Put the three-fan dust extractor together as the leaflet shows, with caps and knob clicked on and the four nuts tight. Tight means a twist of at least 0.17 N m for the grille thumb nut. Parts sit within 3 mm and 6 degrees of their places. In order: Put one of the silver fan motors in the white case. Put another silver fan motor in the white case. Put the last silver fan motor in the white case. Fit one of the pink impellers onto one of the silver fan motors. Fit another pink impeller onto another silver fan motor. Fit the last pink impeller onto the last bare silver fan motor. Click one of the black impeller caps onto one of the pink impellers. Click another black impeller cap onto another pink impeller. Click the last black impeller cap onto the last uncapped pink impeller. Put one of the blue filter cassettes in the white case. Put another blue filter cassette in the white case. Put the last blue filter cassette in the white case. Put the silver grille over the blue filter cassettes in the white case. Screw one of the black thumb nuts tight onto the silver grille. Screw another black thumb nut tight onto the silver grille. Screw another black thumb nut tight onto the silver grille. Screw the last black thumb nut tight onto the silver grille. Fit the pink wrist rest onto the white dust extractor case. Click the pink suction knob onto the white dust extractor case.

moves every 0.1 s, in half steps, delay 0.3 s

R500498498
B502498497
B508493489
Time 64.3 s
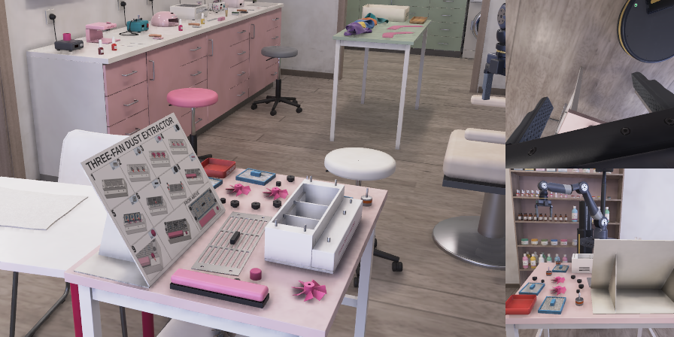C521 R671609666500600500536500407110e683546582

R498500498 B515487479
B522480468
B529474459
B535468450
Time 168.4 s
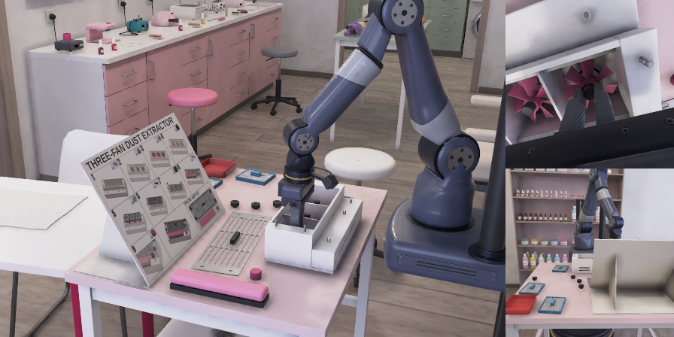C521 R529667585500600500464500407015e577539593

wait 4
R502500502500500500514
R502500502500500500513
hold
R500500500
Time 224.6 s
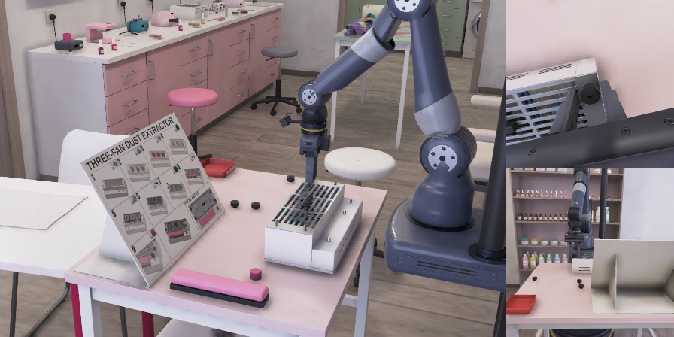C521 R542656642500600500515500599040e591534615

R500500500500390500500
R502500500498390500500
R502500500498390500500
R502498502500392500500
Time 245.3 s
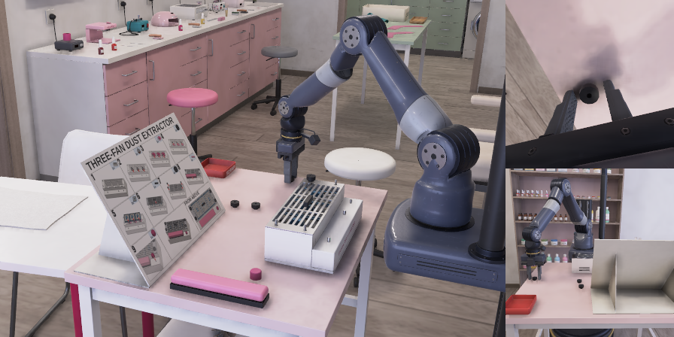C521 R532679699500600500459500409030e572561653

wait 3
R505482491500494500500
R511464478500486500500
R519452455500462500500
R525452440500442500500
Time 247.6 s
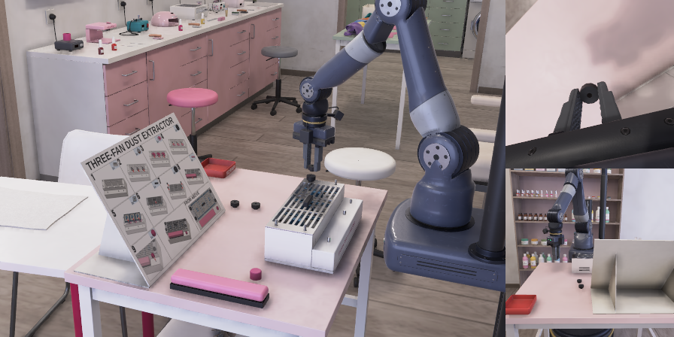C521 R546657665500600501585500447024e591536624

R529466435500420500500
R532466428498422498500
R531468426498430498500
R524482444500454500500
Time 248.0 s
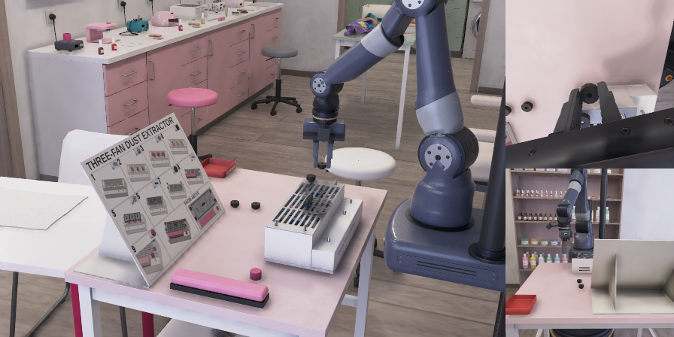C521 R551651653500600501600500497024e598532616

R515498465500478500500
R507504483
hold
hold
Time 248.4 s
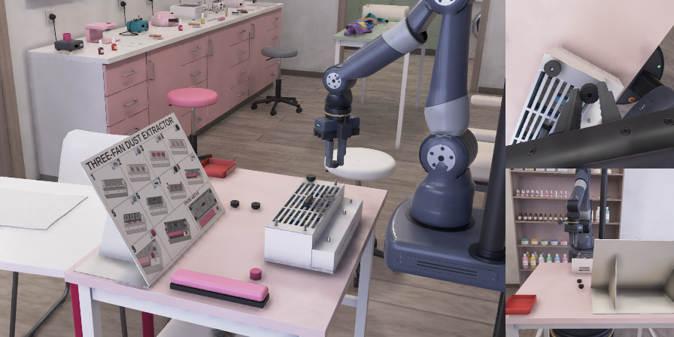C521 R557645639500600501589500545024e610529605

hold
hold
hold
R498500502
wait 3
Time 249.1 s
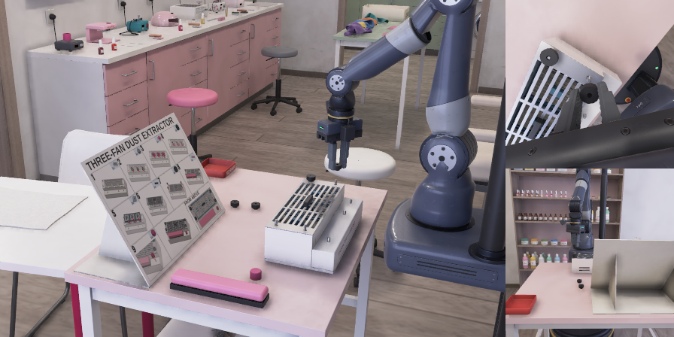C521 R558645636500600500588500548024e611529604

R500514502
R500528502498500500500
R500530500
R500522500500498500500
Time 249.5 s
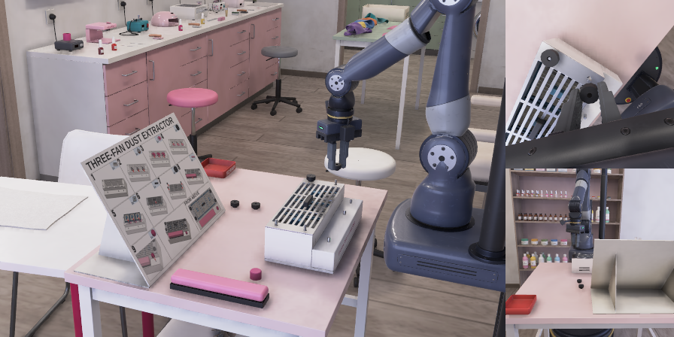C521 R558646637500600500588500548024e610529605

R500514500500488500500
R502508500500478500500
R502506500500476500500
R500508500500474500500
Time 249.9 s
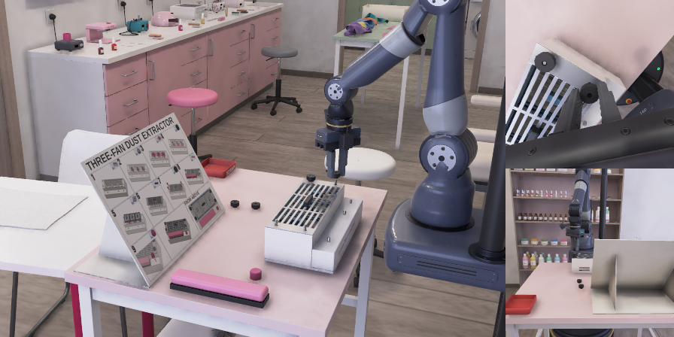C521 R557651637500600500587500549024e606530608

R500510502500474500500
R500512502500476502500
R500510500500486502500
R500508500
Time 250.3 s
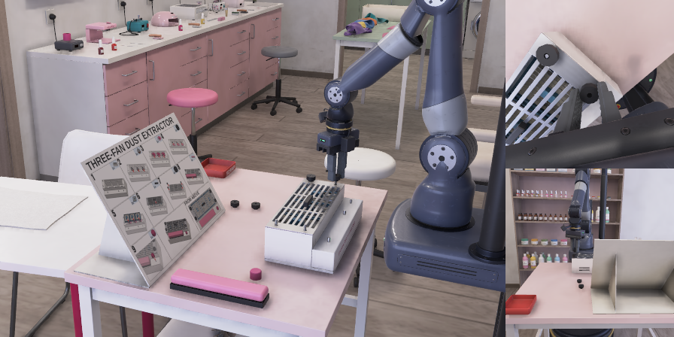C521 R558653637501600500576500565024e605530608

R500506502
R500502502500500500500
hold
hold
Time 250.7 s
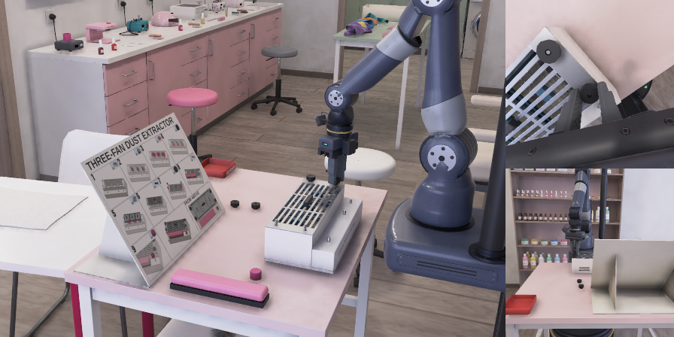C521 R558655637500600500570500571024e603530609

R500502502500516500500
R500502502500536500500
R500502502500566500500
R500502502500594500500
R500502502500608500500
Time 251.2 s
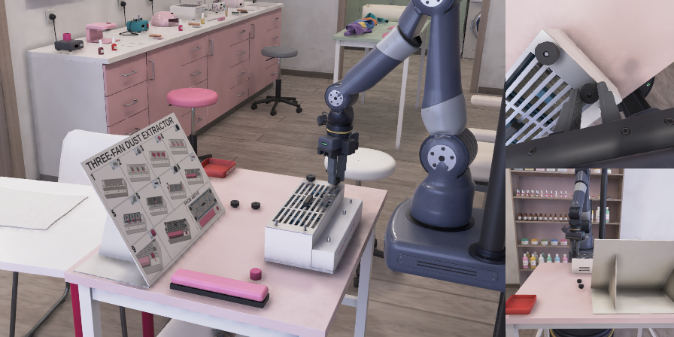C521 R558655637500600500576500565024e603530609

R500502502500610500500
R500502502500608500500
R500502502500610500500
R500502502500610500500
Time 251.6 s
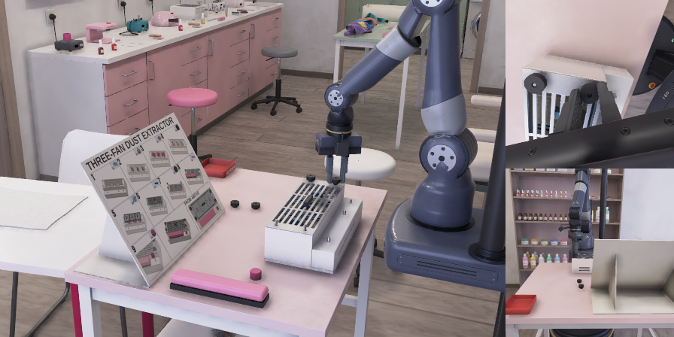C521 R558655637500600500600500503024e603530609

R500502502500610500500
R502502502500610500500
R502502502500610500500
R502502502500610500500
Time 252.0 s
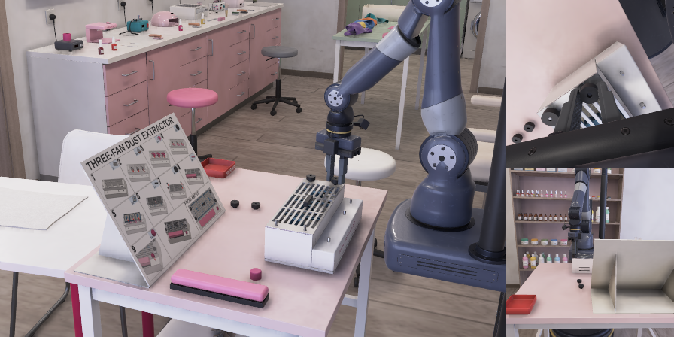C521 R557655637500600500563500422024e603530610

R502502502500610500500
R502502500500610500500
R502502500500610500500
R502502500500610500500
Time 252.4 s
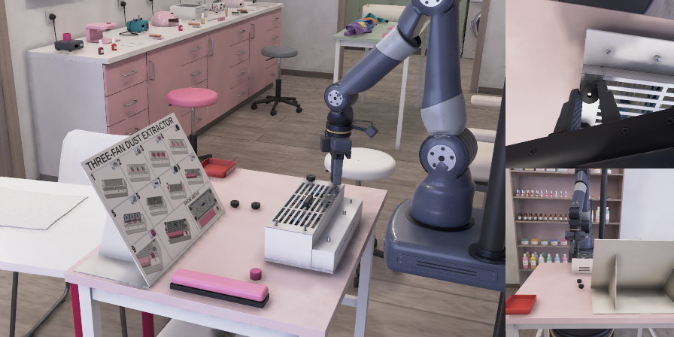C521 R557655637500600500496500400024e603530610

R502502500500610500500
R502502500500608500500
R502502500500610500500
R502502500500610500500
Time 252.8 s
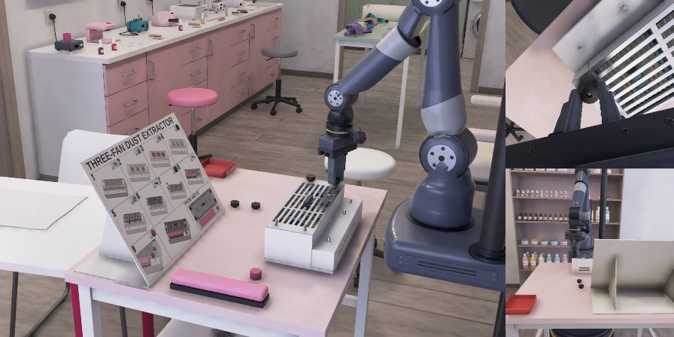C521 R557655637500600500419500442024e603530610

R502502500500610500500
R500502500500610500500
R500502500500610500500
R500502500500610500500
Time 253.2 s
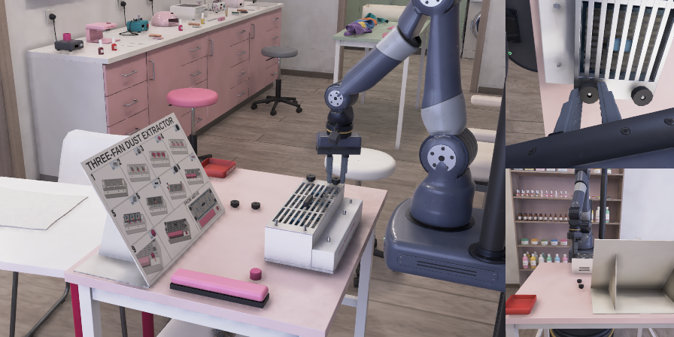C521 R558655637500600500400500509024e603530610

R500502500500610500500
R500502500500610500500
R500502500500610500500
R500502500500610500500
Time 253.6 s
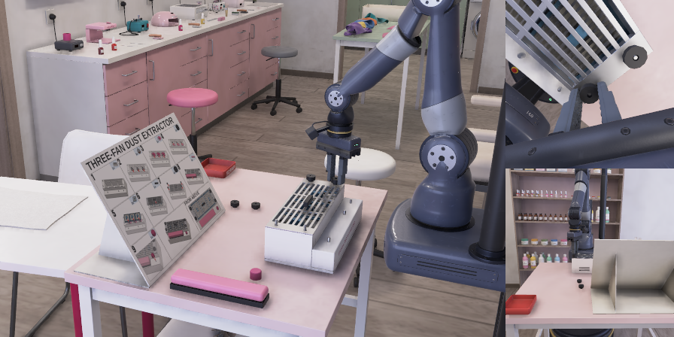C521 R558655637500600500447500585024e603530610

R500502500500604500500
R500500500500564500500
hold
R500500500500506500500
